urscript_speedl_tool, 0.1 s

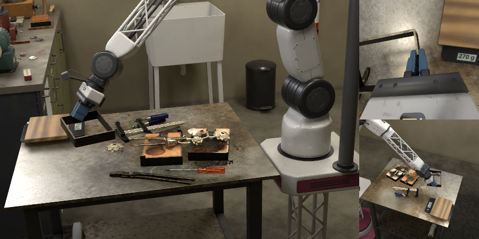R -362 633 1661, -55 79 -25, -41 0 91, 5. Camera 752, -2 37 93, 100 5 0

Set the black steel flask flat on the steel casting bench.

speedl(in_tool([0.138, -0.061, 0.165, 0.05, 0.01, -0.09]), a=5)
rq_move(255)
